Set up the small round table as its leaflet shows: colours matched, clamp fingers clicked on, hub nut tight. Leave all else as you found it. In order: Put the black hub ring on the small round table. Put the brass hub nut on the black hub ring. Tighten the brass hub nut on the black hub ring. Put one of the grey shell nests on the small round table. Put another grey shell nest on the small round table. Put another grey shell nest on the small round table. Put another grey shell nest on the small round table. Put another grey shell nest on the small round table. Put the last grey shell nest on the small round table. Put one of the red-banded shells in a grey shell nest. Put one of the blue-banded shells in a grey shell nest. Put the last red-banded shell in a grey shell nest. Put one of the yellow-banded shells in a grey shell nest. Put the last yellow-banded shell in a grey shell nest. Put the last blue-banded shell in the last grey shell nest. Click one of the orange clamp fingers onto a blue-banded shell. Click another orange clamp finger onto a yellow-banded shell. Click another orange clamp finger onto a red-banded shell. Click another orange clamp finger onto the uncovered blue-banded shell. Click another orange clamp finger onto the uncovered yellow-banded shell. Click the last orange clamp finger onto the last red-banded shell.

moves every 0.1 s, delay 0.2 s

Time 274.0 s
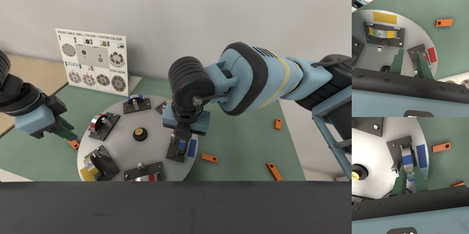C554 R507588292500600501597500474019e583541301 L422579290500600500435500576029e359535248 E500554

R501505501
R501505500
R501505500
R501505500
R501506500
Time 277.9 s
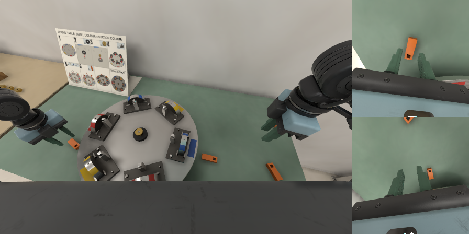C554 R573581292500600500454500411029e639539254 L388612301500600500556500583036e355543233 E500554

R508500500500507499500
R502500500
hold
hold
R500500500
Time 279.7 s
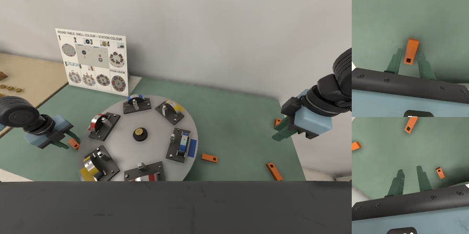C554 R578581292500600500443500418029e641539250 L389621300500600500555500583036e355545235 E500554

L500504500
hold
hold
L500500500500500500464
hold
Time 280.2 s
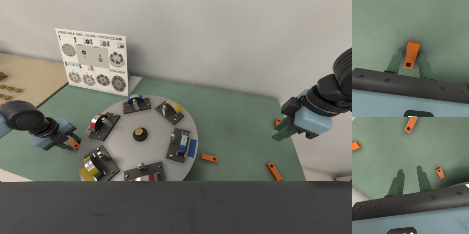C554 R578581292500600500443500418029e641539250 L389623300500600501555500583036e356545235 E500554

hold
hold
L500499500
L500495500
L501488500
L503477502
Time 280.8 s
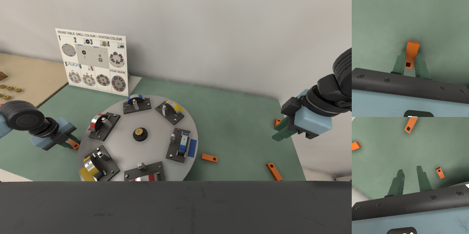C554 R578581292500600500443500418029e641539250 L389623300500600500555500583021e356545235 E500554

L506467504500502500500
L510460506499503500500
L515456509499504500500e501490512
L519456512500506500500
L523458515500508500500
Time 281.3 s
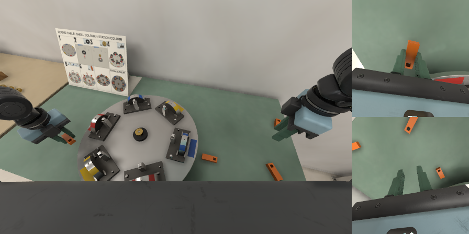C554 R578581292500600500443500418029e641539250 L393607302500600500558500581021e356542237 E500554

L528465517499509500500
L533470521499510500500
L538479524500512500500
L540486526500513500500e520491542
Re500496499 L542492526500513499500e522491540
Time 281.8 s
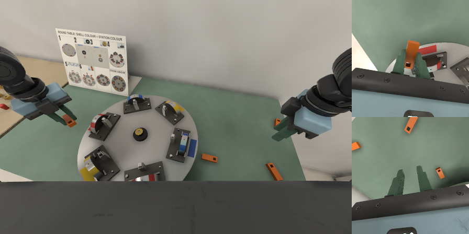C554 R578581292500600500443500418029e641539250 L408587312500600500571500570021e362538254 E500554

L543495527500513499500
L544498528500514500500
L544500528500514500500
L544500527501514500500
L543500526501513500500e536495532
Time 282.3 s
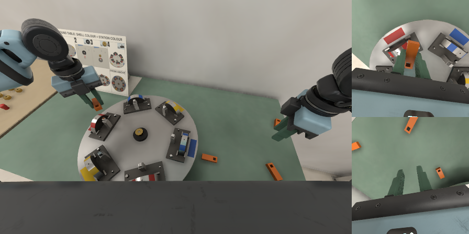C554 R578581292500600500443500418029e641539250 L431584327500600499587501550021e377535277 E500554

L539502524501512500500
L533503521501511499500
L523505515500508499500
L513505509500504500500
L506503504
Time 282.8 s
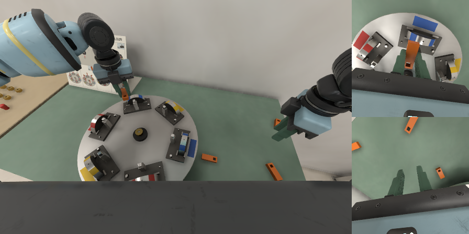C554 R578581292500600500443500418029e641539250 L451585340500600500596500529021e394534290 E500554

hold
hold
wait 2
L500501499501500500500
L500503499
L501505499501500500500
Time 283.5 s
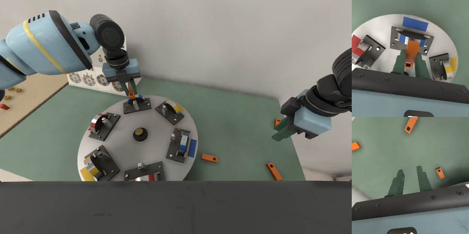C554 R578581292500600500443500418029e641539250 L454586341500600500596500527021e396535291 E500554

L502506499
L501505499501500500500
L500505499
L500505500
L500506500
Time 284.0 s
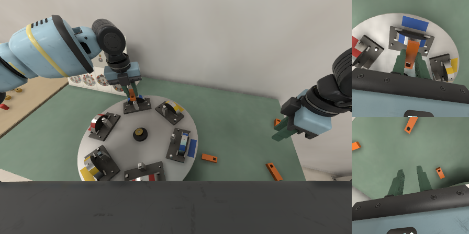C554 R578581292500600500443500418029e641539249 L454588341500600502596499527021e395536291 E500554

L500506500
L500506500
L500505500
L500505500
L500505500
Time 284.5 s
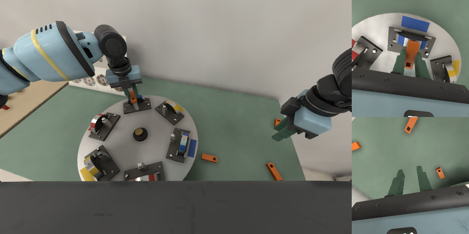C554 R578581292500600500443500418029e641539250 L455592341500600502596499527021e395538291 E500554

L500506500
L500508500
L500511500
L500510500
L500507500
